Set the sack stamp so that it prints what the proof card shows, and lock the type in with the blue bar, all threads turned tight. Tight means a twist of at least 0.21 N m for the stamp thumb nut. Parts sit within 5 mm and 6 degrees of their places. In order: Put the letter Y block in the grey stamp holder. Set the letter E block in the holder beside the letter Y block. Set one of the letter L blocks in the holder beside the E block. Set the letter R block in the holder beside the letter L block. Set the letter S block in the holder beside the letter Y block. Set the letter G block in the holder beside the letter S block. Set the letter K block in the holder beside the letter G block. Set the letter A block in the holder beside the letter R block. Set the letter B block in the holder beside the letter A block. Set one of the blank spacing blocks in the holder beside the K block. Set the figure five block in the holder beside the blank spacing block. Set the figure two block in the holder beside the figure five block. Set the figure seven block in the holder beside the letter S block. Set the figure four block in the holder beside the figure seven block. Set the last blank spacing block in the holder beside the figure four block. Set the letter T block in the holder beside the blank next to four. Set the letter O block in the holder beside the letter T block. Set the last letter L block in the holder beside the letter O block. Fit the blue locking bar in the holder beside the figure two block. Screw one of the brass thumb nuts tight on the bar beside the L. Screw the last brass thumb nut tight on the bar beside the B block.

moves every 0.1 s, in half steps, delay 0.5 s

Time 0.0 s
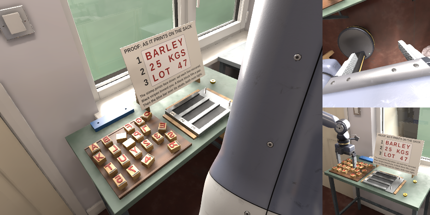C539 R566588362500600499577500564110e532490296

hold
B501497500
B504489500
B508478500
B513467500
B516458500
B519451500
B521444500
B522441499
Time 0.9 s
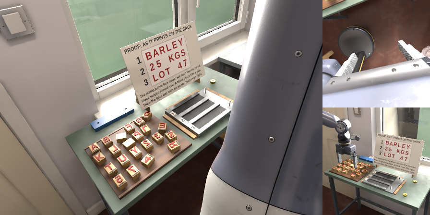C539 R567588365500600500577500564110e533490298

R500500500 B523439499
B523439500
B522442500
B521446500
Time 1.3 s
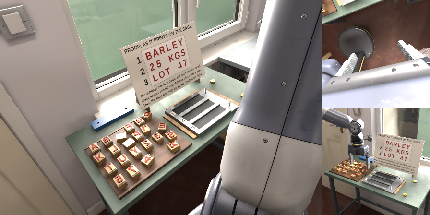C539 R579588386500600500577500564110e545490320

B519451500
B516459500
B512469500
B508480500
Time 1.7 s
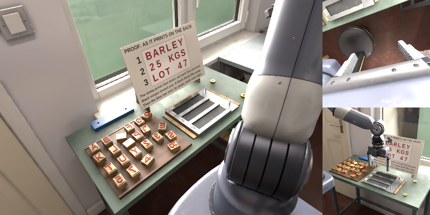C539 R592589407500600499577501564110e556490338

B503490500
hold
hold
hold
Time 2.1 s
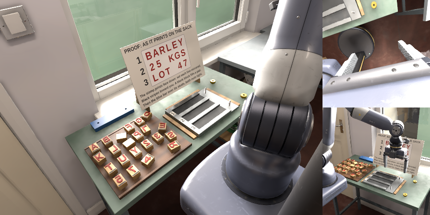C539 R603589426500600499577501564110e567490358

hold
E506499
E526496
E554492
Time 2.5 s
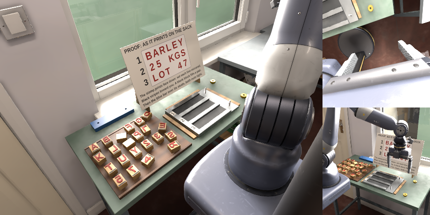C539 R604588429500600499577500564110e570490363

E577488
E580488
E560491
hold
